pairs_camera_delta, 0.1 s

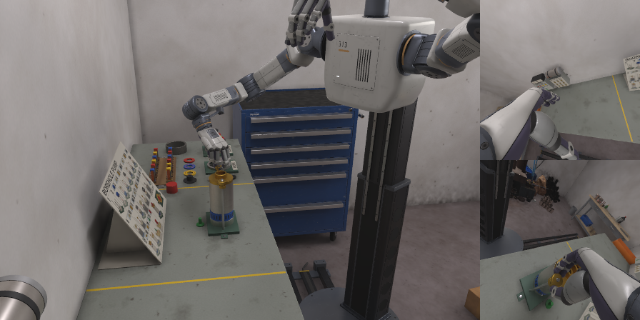R -74 20 1454, 1 92 38, 68 27 -68, 23, tips 16 27 125, 24 65 126, 7 66 125, -10 40 66, -21 39 59. L 147 -253 838, 1 92 39, 79 -24 56, 96, tips 15 12 123, 21 -106 124, 4 -106 125, -13 -107 122, -28 -104 102. Base. Camera 1589, -1 -92 -39

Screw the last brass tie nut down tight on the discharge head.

R: position x=+0 y=+0 z=-1 rotation rx=+0.1 ry=+5.5 rz=+2.3 grip=-17 thumb thumb_x=+0 thumb_y=+10 thumb_z=-3 index index_x=-1 index_y=-5 index_z=-1 middle middle_x=-1 middle_y=-4 middle_z=-1 ring ring_x=+0 ring_y=+0 ring_z=-3 little little_x=+0 little_y=+1 little_z=-2 | L: position x=+0 y=-1 z=+1 rotation rx=+0.0 ry=+0.0 rz=+0.1 | base forward=+0 left=+0 turn_left=+0.0
